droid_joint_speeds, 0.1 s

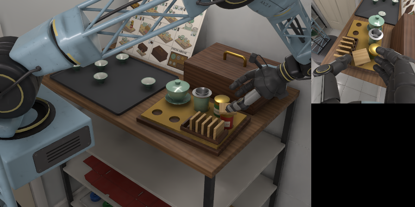R joints 40 62 25 80 12 73 -48, 704 -134 134, -25 68 -69, 94 35 0, 67, tips 0 -47 176, 30 44 178, 0 44 178, -30 44 178. Torso joints 633. Base. Camera -198 -745 838, 56 62 -56, 73 -68 -3

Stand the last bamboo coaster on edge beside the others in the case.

[-0.10, 0.30, 0.04, -0.46, -0.14, 0.57, -0.19, 0.56, 0.000, 0.000, 0.000, 0.000, 0.000, 0.000, 0.000, 0.000, 0.000, 0.000, 0.000, 0.000, 0.000, 0.000, 0.000, 0.00]
